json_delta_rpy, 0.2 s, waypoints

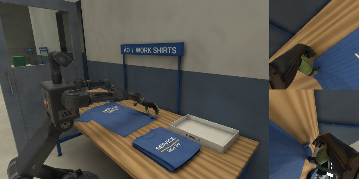R 681 -274 40, -19 -74 -64, 97 -25 0, 49, tips 15 15 124, 21 79 126, 4 78 126, -13 79 122, -28 80 109. L 634 303 28, -25 -1 -97, -97 -2 25, 48, tips 15 -15 124, 21 -79 126, 4 -78 125, -13 -79 121, -27 -80 110. Base. Camera -262 -1179 619, 61 75 -26, 77 -64 -3

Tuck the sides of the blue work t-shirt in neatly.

{"right": {"position": {"x": 2.3, "y": 1.6, "z": 11.2}, "rotation": {"roll": 2.0, "pitch": -1.3, "yaw": 0.8}, "thumb": {"thumb_x": 0.0, "thumb_y": -0.5, "thumb_z": 0.1}, "index": {"index_x": 0.0, "index_y": 0.1, "index_z": -0.1}, "middle": {"middle_x": 0.1, "middle_y": -0.1, "middle_z": -0.4}, "ring": {"ring_x": -0.4, "ring_y": -0.3, "ring_z": -0.1}, "little": {"little_x": 0.3, "little_y": -0.3, "little_z": 0.1}}, "left": {"position": {"x": 3.3, "y": -0.4, "z": 8.3}, "rotation": {"roll": -0.1, "pitch": -1.2, "yaw": 0.0}, "thumb": {"thumb_x": -0.2, "thumb_y": 0.7, "thumb_z": 0.1}, "index": {"index_x": -0.1, "index_y": -0.6, "index_z": -0.7}, "middle": {"middle_x": 0.1, "middle_y": 0.4, "middle_z": -0.6}, "ring": {"ring_x": -0.1, "ring_y": 0.7, "ring_z": 0.4}, "little": {"little_x": 0.1, "little_y": -0.1, "little_z": 0.0}}}
